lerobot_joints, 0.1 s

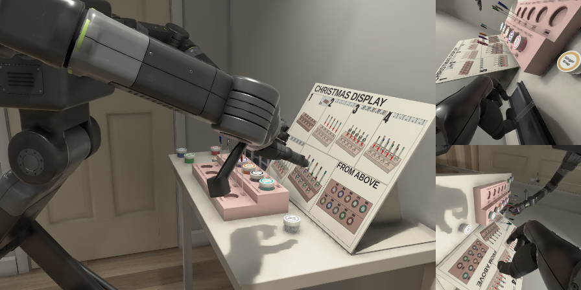R joints 98 59 -120 86 -5 46 7, 534 -216 177, 71 50 -50, -58 81 0, 25, tips 15 19 125, 15 75 126, 6 43 74, -10 40 66, -21 39 59. L joints 89 71 -119 109 56 -11 -15, 469 290 62, 47 12 -87, -39 92 -8, 9, tips 18 -30 106, 18 -64 107, 7 -44 74, -10 -40 66, -22 -39 60. Torso joints 303. Base. Camera 488 -840 367, -13 96 -26, 99 13 0
{"right_j1.pos": 98.0, "right_j2.pos": 58.8, "right_j3.pos": -120.0, "right_j4.pos": 86.2, "right_j5.pos": -5.0, "right_j6.pos": 46.3, "right_j7.pos": 7.2, "right_grip.pos": 26, "right_thumb_x.pos": 15.1, "right_thumb_y.pos": 18.9, "right_thumb_z.pos": 124.9, "right_index_x.pos": 14.9, "right_index_y.pos": 74.9, "right_index_z.pos": 125.7, "right_middle_x.pos": 6.1, "right_middle_y.pos": 43.5, "right_middle_z.pos": 74.2, "right_ring_x.pos": -9.8, "right_ring_y.pos": 40.3, "right_ring_z.pos": 65.8, "right_little_x.pos": -21.1, "right_little_y.pos": 38.9, "right_little_z.pos": 59.4, "left_j1.pos": 88.8, "left_j2.pos": 71.1, "left_j3.pos": -119.5, "left_j4.pos": 109.4, "left_j5.pos": 56.0, "left_j6.pos": -11.2, "left_j7.pos": -15.0, "left_grip.pos": 9, "left_thumb_x.pos": 17.6, "left_thumb_y.pos": -30.2, "left_thumb_z.pos": 106.3, "left_index_x.pos": 17.8, "left_index_y.pos": -64.0, "left_index_z.pos": 107.5, "left_middle_x.pos": 6.5, "left_middle_y.pos": -43.8, "left_middle_z.pos": 74.0, "left_ring_x.pos": -9.7, "left_ring_y.pos": -40.3, "left_ring_z.pos": 66.2, "left_little_x.pos": -21.6, "left_little_y.pos": -39.1, "left_little_z.pos": 59.6, "t1.pos": 303.4, "forward.pos": 0.0, "left.pos": 0.0, "turn_left.pos": 0.0}

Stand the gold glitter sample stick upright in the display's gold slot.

{"right_j1.pos": 97.8, "right_j2.pos": 58.8, "right_j3.pos": -120.0, "right_j4.pos": 86.1, "right_j5.pos": -5.0, "right_j6.pos": 46.3, "right_j7.pos": 7.0, "right_grip.pos": 27, "right_thumb_x.pos": 15.2, "right_thumb_y.pos": 19.0, "right_thumb_z.pos": 124.9, "right_index_x.pos": 14.8, "right_index_y.pos": 74.6, "right_index_z.pos": 125.7, "right_middle_x.pos": 6.0, "right_middle_y.pos": 43.7, "right_middle_z.pos": 74.5, "right_ring_x.pos": -9.9, "right_ring_y.pos": 40.4, "right_ring_z.pos": 65.7, "right_little_x.pos": -20.7, "right_little_y.pos": 38.8, "right_little_z.pos": 59.3, "left_j1.pos": 99.0, "left_j2.pos": 67.2, "left_j3.pos": -131.7, "left_j4.pos": 105.8, "left_j5.pos": 80.0, "left_j6.pos": -7.6, "left_j7.pos": -33.1, "left_grip.pos": 9, "left_thumb_x.pos": 17.6, "left_thumb_y.pos": -30.1, "left_thumb_z.pos": 106.3, "left_index_x.pos": 17.7, "left_index_y.pos": -64.0, "left_index_z.pos": 107.4, "left_middle_x.pos": 6.7, "left_middle_y.pos": -44.0, "left_middle_z.pos": 73.3, "left_ring_x.pos": -9.7, "left_ring_y.pos": -40.3, "left_ring_z.pos": 66.2, "left_little_x.pos": -21.4, "left_little_y.pos": -39.1, "left_little_z.pos": 59.7, "t1.pos": 304.3, "forward.pos": 0.1, "left.pos": 0.0, "turn_left.pos": 0.0}
